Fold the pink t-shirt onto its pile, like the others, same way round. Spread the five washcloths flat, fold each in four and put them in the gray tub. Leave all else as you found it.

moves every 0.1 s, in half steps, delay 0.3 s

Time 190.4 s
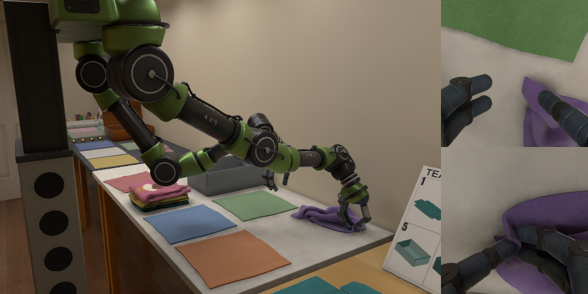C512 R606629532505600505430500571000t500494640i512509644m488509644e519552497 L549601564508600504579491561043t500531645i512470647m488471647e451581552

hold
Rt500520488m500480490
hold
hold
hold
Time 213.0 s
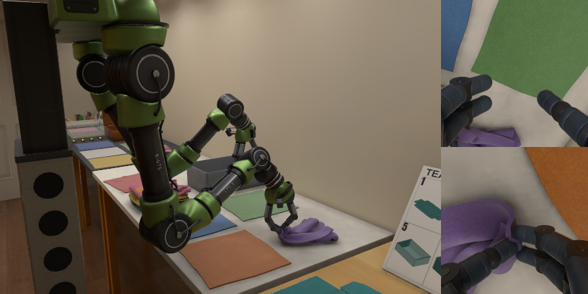C512 R542622519504600502400504508000t500495640i512508644m488508644e462594464 L521586581506600503569494572043t500531645i512470647m488471647e440586558

R481506549498510505500 L473504513497506504500
R481506549500508504500m500480490 L473504513498506505500
R482506546499508503500m500481490 L473504510498506505500
R486504533499506503500t500519489i500483491m500481491 L481502506
R491502516t500517491i500485492m500483492
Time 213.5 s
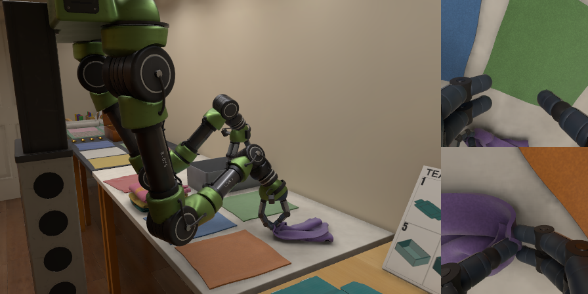C512 R538624530501600501401501515000t500495640i512508644m488508644e466593470 L516587584502600501572498569043t500531645i512470647m488471647e437587559

R494500506t500512495i500489495m500488495
R496498500t500509497i500491497m500490496
Rt500505499i500495498m500494497
R496498500t500496502i500501500m500501500
Rt500490504i500506501m500506501
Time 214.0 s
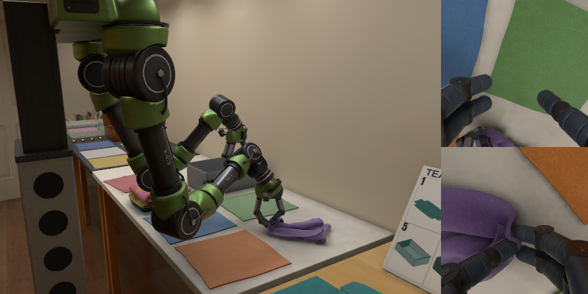C512 R536625535500600500402500518000t500494641i512508645m488508645e467592473 L513588585500600500574500567043t500531645i512470647m488471647e436588559

R497500499t500489504i500507501m500506501
Rt500490503i500506501m500506501
Rt500494502i500505501m500505501
R497498499t500497500m500503500
Rt500496500i500504500m500504500
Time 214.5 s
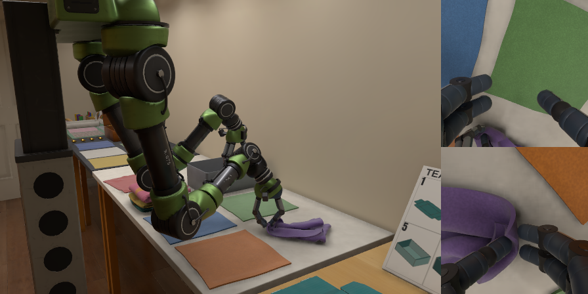C512 R535625535500600500402500518011t500486645i512514646m488514646e467592473 L513588585500600500574500567043t500531645i512470647m488471647e436588559

R496498500
R495498498t500496500i500503500m500504500
R489496501t500498500
R483492502t500497500i500503500m500503500
R480490504t500498500
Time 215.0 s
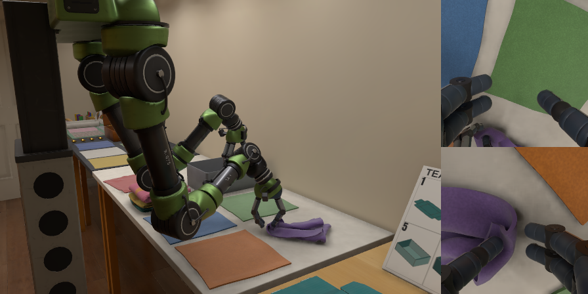C512 R535625535499600500402500518023t500479646i512519647m488519647e466592473 L513588585500600500574500567043t500531645i512470647m488471647e436588559

R478488505t500497500i500503500m500503500
R478488505
R481486503t500498500i500503500m500503500 L499500498
R493474492500502500500 L498506492
R508456482t500498500i500502500m500502500 L499512485
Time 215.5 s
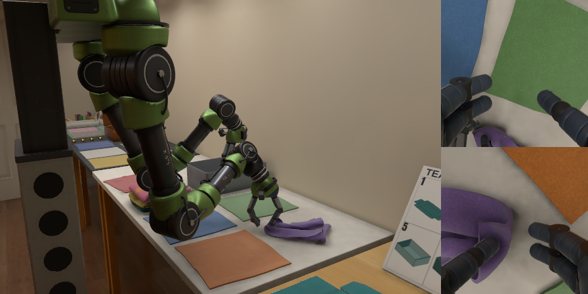C512 R532623536500600500402500518030t500476646i512523647m488523647e465592472 L513588585500600500574500567043t500531645i512470647m488471647e436588559

R521444475500504500500 L498516480
R523438471500504500500t500498500i500502500m500502500 L499518478
R525438470500504500500 L498518476
R527442470500504500500 L500520475
R538460461502508499500 L509524463500502500500
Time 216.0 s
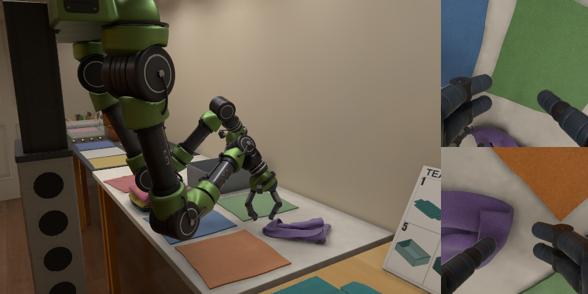C512 R532616534500600500402500519035t500473646i512525647m488526647e467592473 L513590583500600500574500567043t500531645i512470647m488471647e434589558

R552482453502512499500 L519528451
R562498446504516498500 L527532442500506500500
R567504443504518498500 L530532438
R567504443504518498500 L532534437499506498500
R566504441503518496500 L529532436499506498500
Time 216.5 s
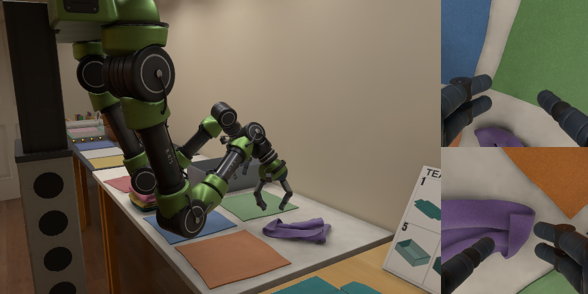C512 R541607526500600501403500525038t500472646i512527647m488527647e471591474 L515595575499600500574500567043t500531645i512470647m488471647e433589555

R564504442504518495500 L530532438499506498500
R565504444504518495500 L530532438500506500500
R565504444505518497500 L530534438500506500500
R564504447504516498500 L527532442500506500500
R542502461 L518522458
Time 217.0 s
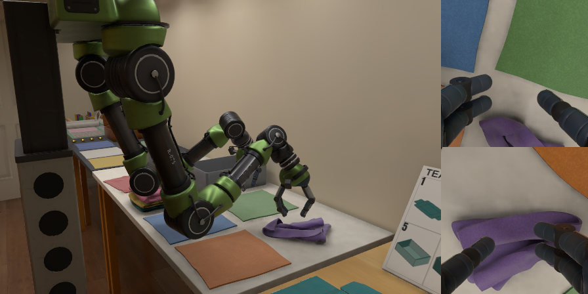C512 R556608514502600504407500538038t500472646i512527647m488527647e476590472 L522603562500600500577500563043t500531645i512470647m488471647e434589551

R521500480501506497500 L508510477499502498500
hold
hold
hold
hold
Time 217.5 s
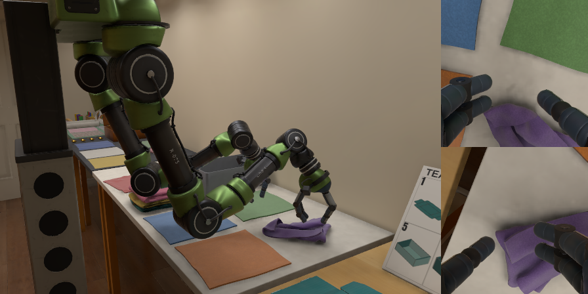C512 R566609505503600506411500546038t500472646i512527647m488527647e480589471 L527608552499600501579500561043t500531645i512470647m488471647e435588549

R504500503505506509500
R510502506511512519500
R515502508516518525500
R515504508517520527500
R513504507517520527500
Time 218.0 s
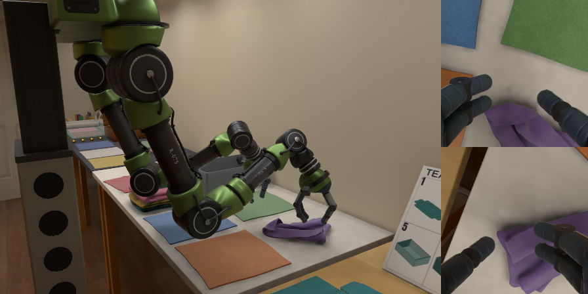C512 R566609505501600508412497548038t500472646i512527647m488527647e482588471 L527608552500600500579500561043t500531645i512470647m488471647e435588549

R513504507517520527500
R513502507517520527500
R513504507518518529500
R513504507518518529500
R513504507517520527500
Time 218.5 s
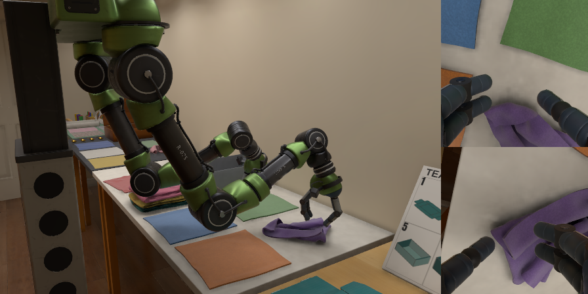C512 R569611507483596521423474558038t500472646i512527647m488527647e493584473 L527608552500600500579500561043t500531645i512470647m488471647e435588549

R514504508517520527500
R513506507516518525500
R507512505511512519500
R502520504
R498528501
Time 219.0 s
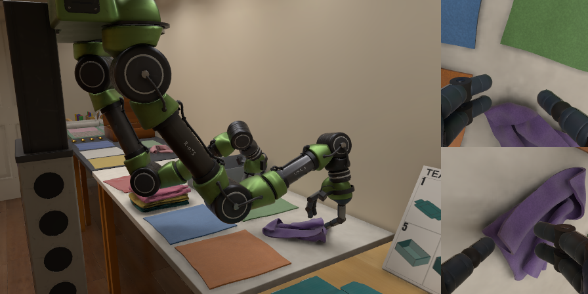C512 R572612509468587537439451563038t500472646i512527647m488527647e502579472 L527608552500600500579500561043t500531645i512470647m488471647e435588549

R496530502
R496530502
R495528503
R492520507
R490510510
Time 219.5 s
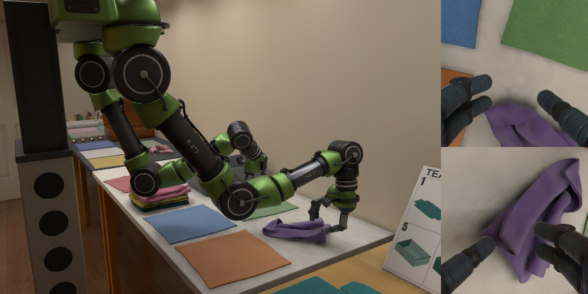C512 R573617510464584541445445563038t500472646i512527647m488527647e503578472 L527608552500600500579500561043t500531645i512470647m488471647e435588549

R489502513
R490498515
R490498515
R488498516
R487498514
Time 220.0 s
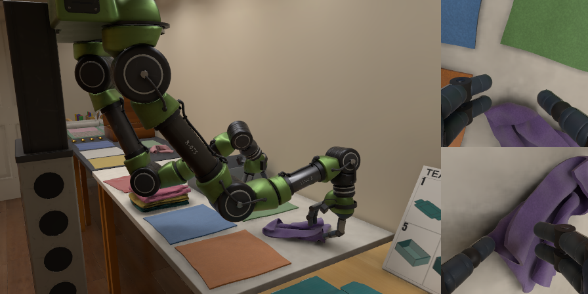C512 R571620512464584541445445563038t500472646i512527647m488527647e501579472 L527608552500600500579500561043t500531645i512470647m488471647e435588549

R487498514
R488498516
R488500516
R488500516
R489500513
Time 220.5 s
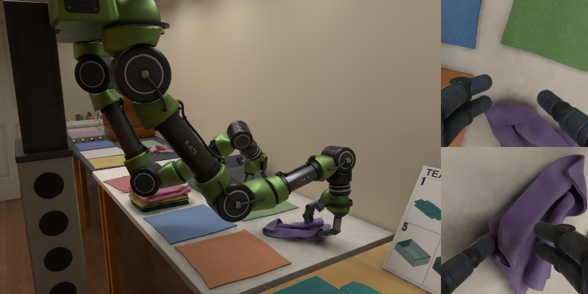C512 R569620515464584541445446563038t500472646i512527647m488527647e500580473 L527608552500600500579500561043t500531645i512470647m488471647e435588549

R491498509
hold
hold
hold
R500494496m500499500
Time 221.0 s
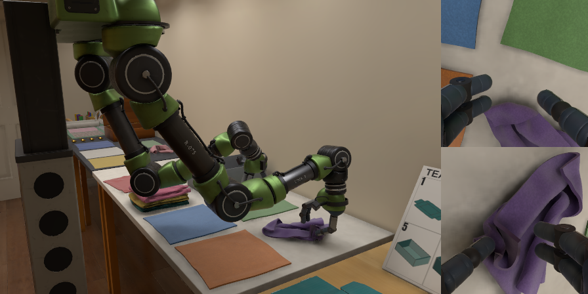C512 R568621518464584541445446563038t500472646i512527647m488527647e499580474 L527608552500600500579500561043t500531645i512470647m488471647e435588549

R502490492t500501500i500499500
R506484490t500506499i500496499m500496499
R504482491t500504500i500496500m500496500
R501486497t500506498i500495499m500495499
R496492505t500515495i500488497m500488497
R493496508t500501500i500499500m500499500
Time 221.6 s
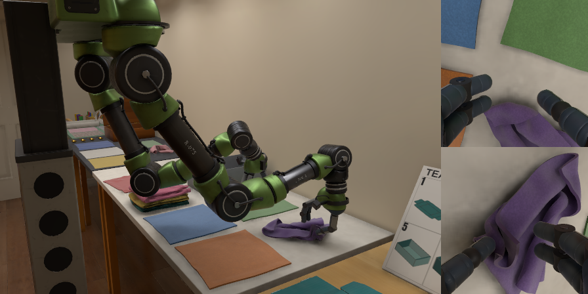C512 R569619516464584541445445563033t500475645i512525646m488525646e500580474 L527608552500600500579500561043t500531645i512470647m488471647e435588549

R491500509t500508498i500494499m500494499
R493502508t500497503i500501502m500501502
R495502507t500502500i500498500m500498500
R496502505t500511496i500490497m500490497
Rt500502501i500496500m500496500
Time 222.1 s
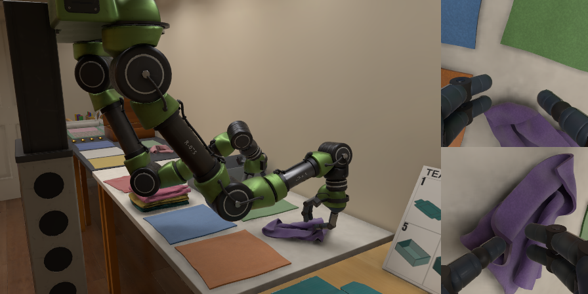C512 R568618517464584541445445563017t500484643i512518645m488518645e500580474 L527608552500600500579500561043t500531645i512470647m488471647e435588549

R499502498t500500502i500498501m500498501
R501502497t500498503i500500502m500500502
R501502497t500501501i500498501m500498501
R501500497i500499500m500499500
Rt500512495i500491497m500491497
